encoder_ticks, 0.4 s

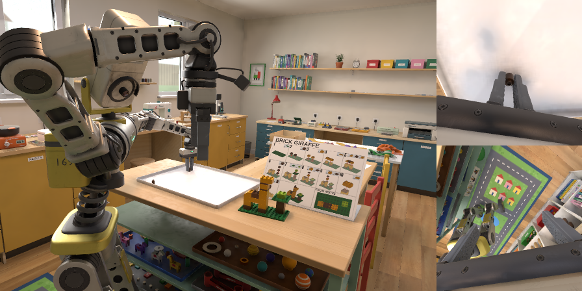R joints 18 134 4 107 138 -99 15, 279 -373 382, 0 0 -100, 0 -100 0, 110. L joints 88 79 -112 52 -75 71 -93, 355 662 22, 0 0 -100, -89 -45 0, 15. Torso joints 455. Base. Camera 207 -957 514, 19 96 -21, 98 -18 4
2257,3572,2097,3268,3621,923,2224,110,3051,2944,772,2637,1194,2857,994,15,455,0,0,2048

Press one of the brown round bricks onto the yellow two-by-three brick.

2256,3572,2097,3267,3621,923,2223,110,3144,2986,815,2750,1097,2954,1058,0,455,0,0,2048
